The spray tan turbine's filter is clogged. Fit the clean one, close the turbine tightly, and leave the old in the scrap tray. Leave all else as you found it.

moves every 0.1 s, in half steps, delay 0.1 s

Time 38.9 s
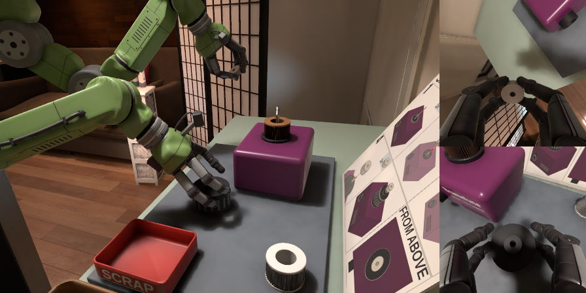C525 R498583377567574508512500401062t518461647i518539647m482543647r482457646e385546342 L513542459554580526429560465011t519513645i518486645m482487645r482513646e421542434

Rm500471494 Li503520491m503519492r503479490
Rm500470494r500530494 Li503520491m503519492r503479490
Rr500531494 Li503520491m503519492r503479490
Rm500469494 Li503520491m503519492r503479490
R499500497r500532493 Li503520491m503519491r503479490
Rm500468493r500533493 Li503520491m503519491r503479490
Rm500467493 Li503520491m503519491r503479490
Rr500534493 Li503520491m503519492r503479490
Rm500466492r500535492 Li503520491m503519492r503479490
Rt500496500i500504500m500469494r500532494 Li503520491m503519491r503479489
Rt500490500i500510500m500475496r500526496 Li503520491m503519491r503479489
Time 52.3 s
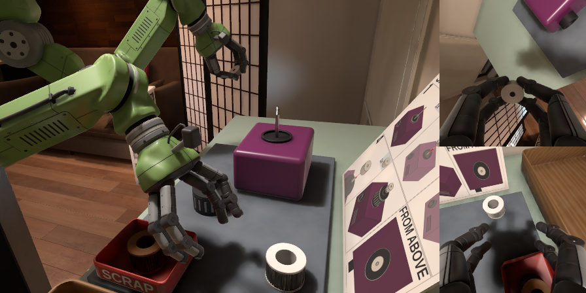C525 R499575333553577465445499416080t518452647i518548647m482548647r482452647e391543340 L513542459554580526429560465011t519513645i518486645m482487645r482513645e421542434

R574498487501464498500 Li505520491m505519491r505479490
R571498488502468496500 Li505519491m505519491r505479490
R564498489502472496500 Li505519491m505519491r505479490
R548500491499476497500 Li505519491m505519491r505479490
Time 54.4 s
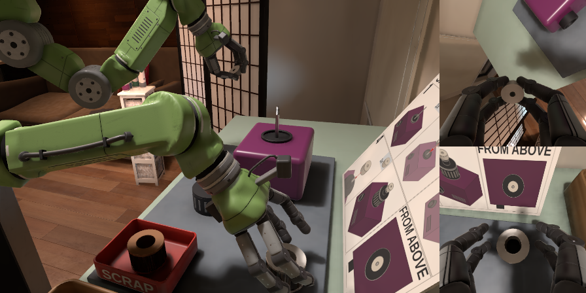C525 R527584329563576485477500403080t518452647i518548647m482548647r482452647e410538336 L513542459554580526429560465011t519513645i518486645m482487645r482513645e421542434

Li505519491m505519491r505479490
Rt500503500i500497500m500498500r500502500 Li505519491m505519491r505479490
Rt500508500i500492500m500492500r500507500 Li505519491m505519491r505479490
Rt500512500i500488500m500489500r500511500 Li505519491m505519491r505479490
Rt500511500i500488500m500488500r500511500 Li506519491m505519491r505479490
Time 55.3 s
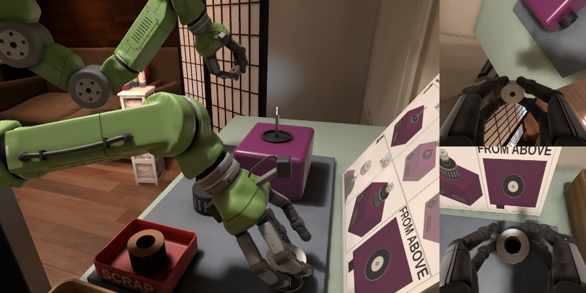C525 R527584329563576485477500403048t518468646i518532647m482535647r482465647e410538336 L513542459554580526429560465011t519513645i518486645m482487645r482513645e421542434

Rt500512498i500483496m500479495r500521495 Li506519491m506519491r506479490
Ri500489497 Li506519491m506519491r506479490
R498494499t500493502i500511503m500496500r500505500 Li506519491m506519491r506479490
R497476501m500495500r500506500 Li506519491m506519491r506479490
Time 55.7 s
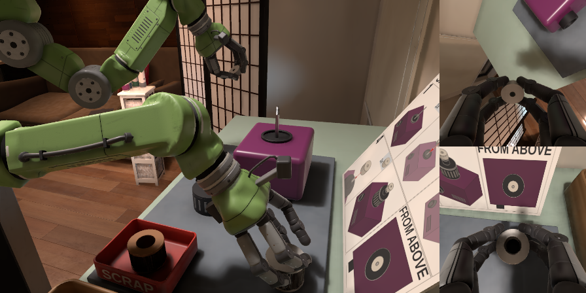C525 R527584329563576485477500403020t518479644i518515642m482534646r482466646e410538336 L513542459554580526429560465011t519513645i518486645m482487645r482513645e421542434

R498458505500498500500m500494500r500507500 Li506519491m506519491r506479490
R500450524500496500500i500505501m500493499r500508499 Li506519491m506519491r506479490
R503446547500492500500m500491499r500509499 Li506519491m506519491r506479490
R505446566499488502500r500510499 Li506519491m506519491r506479490
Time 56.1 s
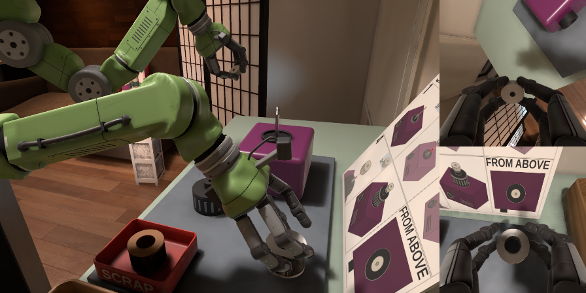C525 R527577332563576486479500402043t518470647i518529646m482535647r482466647e410536336 L513542459554580526429560465011t519513645i518486645m482487645r482513645e421542434

R508446580499486502500m500490499 Li506519491m506519491r506479490
R508448585500486500500m500489498r500511498 Li506519491m506519491r506479490
R508448585502486501500m500488498r500512498 Li506519491m506519491r506479490
R508448585502486501500m500487498 Li506519491m506519491r506479490
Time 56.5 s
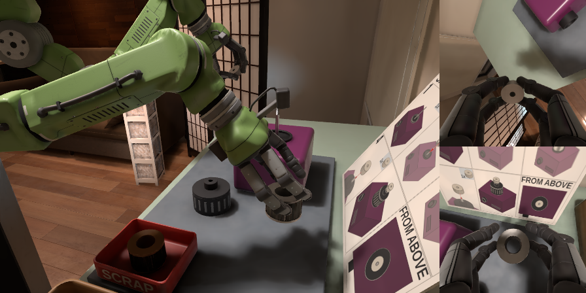C525 R529565349564576492488499401044t518470647i518530646m482535647r482466647e414532342 L513542459554580526429560465011t519513645i518486645m482487645r482513645e421542434

R508448585500486500500m500486498r500513497 Li506519491m506519491r506479490
R506448584500484500500r500514497 Li506519491m506519491r506479489
R506448584502484501500m500485497r500515497 Li506519491m506519491r506479489
R505448586502486501500m500484497 Li506519491m506519491r506479490
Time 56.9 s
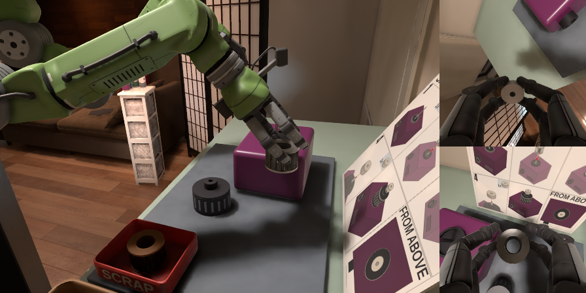C525 R531554368564577499499499400044t518470647i518530646m482534647r482466647e419525349 L513542459554580526429560465011t519513645i518486645m482487645r482513645e421542434

R505448586500486500500m500483496r500516496 Li506520491m506519491r506479490
R506448584501484498500m500482496 Li506520491m506519491r506479490
R507448582501486498500r500517496 Li506519491m506519491r506479489
R507454573501488498500m500481496r500518496 Li506519491m506519491r506479489
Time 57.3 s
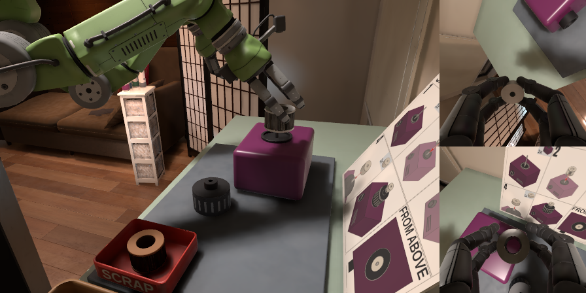C525 R534543388564577506510500401044t518470647i518530646m482534647r482466647e424517357 L513542459554580526429560465011t519513645i518486645m482487645r482513645e421542434

R503466561501488498500m500480496 Li506520491m506519492r506479490
R502488545503490499500m500480495r500519495 Li506520491m506519492r506479490
R500512529m500479495r500520495 Li506520491m506519491r506479490
R498534510500498500500 Li506520491m506519491r506479490
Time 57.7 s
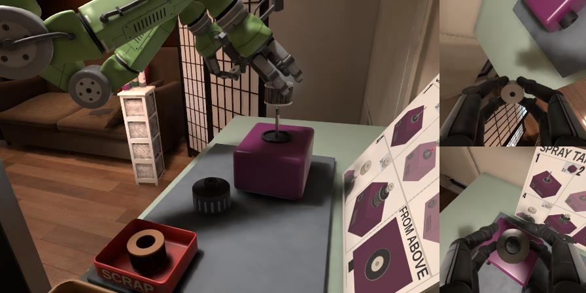C525 R535537402564576512519500402044t518470647i518530646m482534647r482466647e428510363 L513542459554580526429560465011t518513645i518486645m482486645r482513645e421542434

R497546501m500478495r500521495 Li506520491m506519491r506479490
R496552498m500477494r500522494 Li506520491m506519491r506479490
R496550498 Li506520491m506519491r506479490
R496544498m500476494r500523494 Li506520491m506519491r506479490
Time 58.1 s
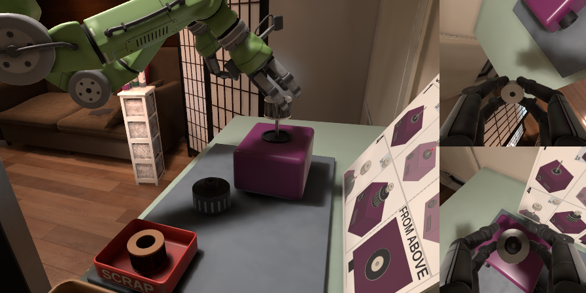C525 R536546404563577512519500402044t518470647i518530646m482534647r482466647e427513363 L513542459554580526429560465011t518513645i518486645m482486645r482513645e421542434

R496532498m500475493 Li506520491m506519491r506479490
R496516498r500524494 Li506520491m506519491r506479490
R496504498m500474493r500525493 Li506520491m506519491r506479490
Li506520491m506519491r506479490
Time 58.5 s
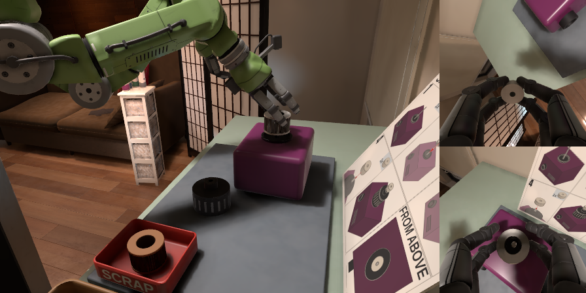C525 R536554404563576512519500402044t518470647i518530646m482534647r482466647e426515363 L513542459554580526429560465011t518513645i518486645m482486645r482513645e421542434

Rm500473492r500526493 Li506520491m506519491r506479490
Rm500472492 Li506520491m506519491r506479490
Rr500527492 Li506520491m506519491r506479490
R496496498m500471491r500528492 Li506520491m506519491r506479490
Li506520491m506519491r506479490
Rm500470491r500529491 Li506520491m506519491r506479490
Li506520491m506519491r506479490
Rm500469490r500530491 Li506520491m506519491r506479490
Rr500531491 Li506520491m506519491r506479490
Rm500468490r500531490 Li506520491m506519491r506479490
R497500497r500532490 Li506520491m506519491r506479490
R498502495m500467489 Li506520491m506519491r506479490
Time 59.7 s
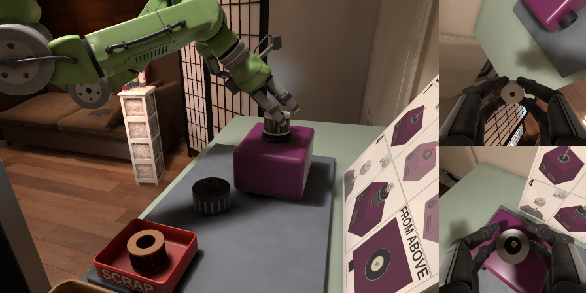C525 R535554404563576512519500402044t518470647i518530646m482533647r482467647e426516363 L513542459554580526429560465011t518513645i518486645m482486645r482513645e421542434

R498504495r500533489 Li506520491m506519491r506479490
R499506497m500466489 Li506520491m506519491r506479490
R498508499r500534489 Li506520491m506519491r506479490
R496510498m500465488 Li506520491m506519491r506479490
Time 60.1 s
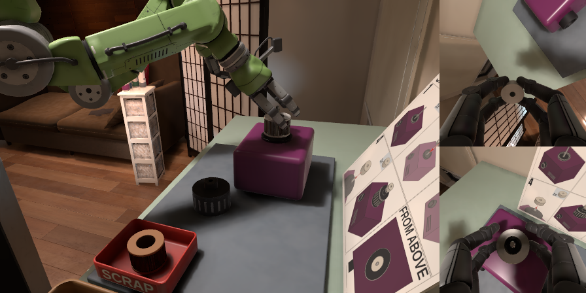C525 R536555403563576512519500402044t518470647i518530646m482533647r482467647e426516363 L513542459554580526429560465011t518513645i518486645m482486645r482513645e421542434

R496514498r500535488 Li506520491m506519491r506479490
R496512498m500464488 Li506520491m506519491r506479490
Rm500464487r500536488 Li506520491m506519491r506479490
Rm500463487r500537487 Li506520491m506519491r506479490
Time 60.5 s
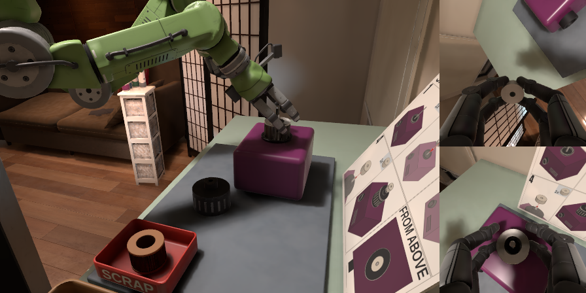C525 R536558403563576512519500402044t518470647i518530646m482533647r482467647e426517363 L513542459554580526429560465011t518513645i518486645m482486645r482513645e421542434

Li506520491m506519492r506479490
Rm500462486 Li506520491m506519492r506479490
Rt500493500i500507500m500468489r500532489 Li506520491m506519491r506479490
Rt500488500i500512500m500474491r500526491 Li506520491m506519491r506479490
Rt500484500i500517500m500481494r500519494 Li506520491m506519491r506479490
Rt500483500i500518500m500489497r500511497 Li506520491m506519491r506479490
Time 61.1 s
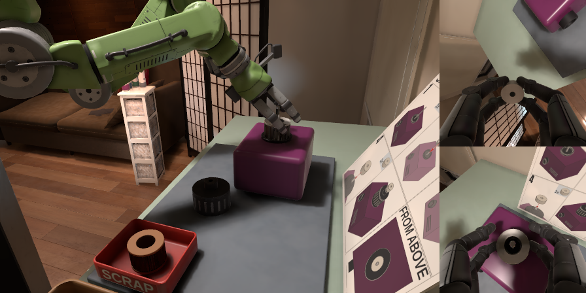C525 R536558403563576512519500402061t518461647i518538647m482533646r482466646e426517363 L513542459554580526429560465011t518513645i518486645m482486645r482513645e421542434

Rt500484500i500517500m500497501r500502501 Li506520491m506519491r506479490
Rm500502502r500498502 Li506520491m506519492r506479490
Rm500506502r500494502 Li506520491m506519492r506479490
Rt500498500m500510501r500490501 Li506520491m506519491r506479490
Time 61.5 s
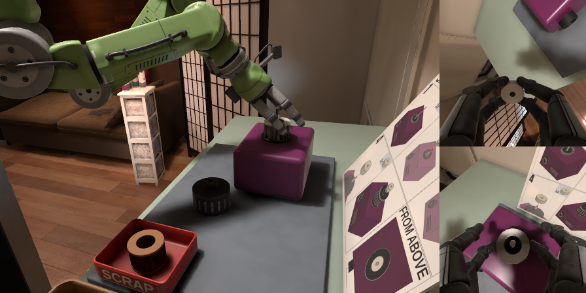C525 R536558403563576512519500402097t518443647i518556647m482536648r482464647e426517363 L513542459554580526429560465011t518513645i518486645m482486645r482513645e421542434

Ri500501500m500516500r500484500 Li506520491m506519491r506479490
Rm500517499r500484499 Li506520491m506519491r506479490
Rr500488499 Li506520491m506519491r506479490
Rm500507499r500493499 Li506520491m506519491r506479490
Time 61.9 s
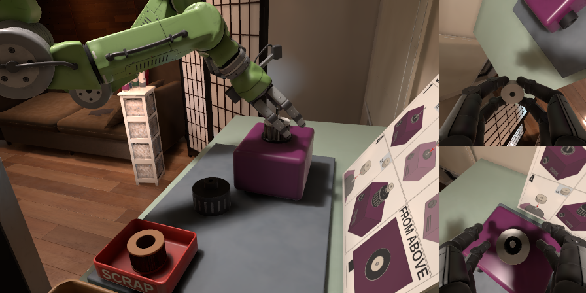C525 R536558403563576512519500402100t518442647i518558647m482553648r482447648e426517363 L513542459554580526429560465011t518513645i518486645m482486645r482513645e421542434

Rm500503499 Li506520491m506519492r506479490
Li506520491m506519492r506479490
Li506520491m506519491r506479490
Li506520491m506519491r506479490
R496488498 Li506520491m506519491r506479490
R495470498 Li506520491m506519491r506479490
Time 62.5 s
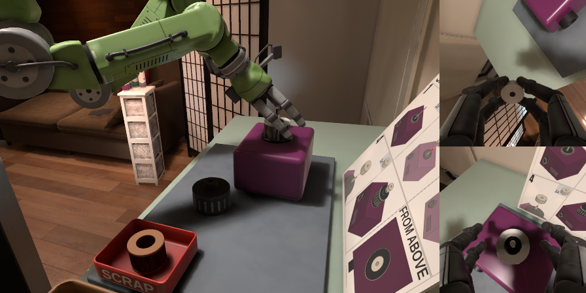C525 R536558403563576512519500402100t518442647i518558647m482558647r482443647e426517363 L513542459554580526429560465011t518513645i518486645m482486645r482513645e421542434

R488462492 Li506520491m506519491r506479490
R478472486 Li506520491m506519492r506479490
R462490476501502498500 Li506520491m506519492r506479490
R448508465501504498500 Li506520491m506519492r506479490
